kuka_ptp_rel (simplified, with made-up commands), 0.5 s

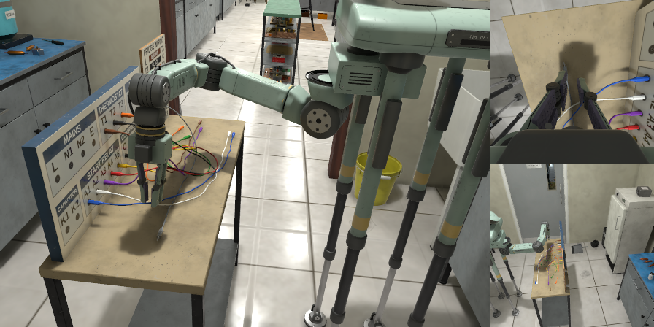R joints 22 100 -79 106 101 -89 2, 634 289 891, 2 14 -99, 99 -11 1, 18. Torso joints 595. Base. Camera 364 1019 1410, 6 -87 -49, -99 -10 4

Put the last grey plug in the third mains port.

PTP_REL {A1 -0.37, A2 -0.35, A3 0.33, A4 1.25, A5 1.08, A6 -0.23, A7 -3.46}
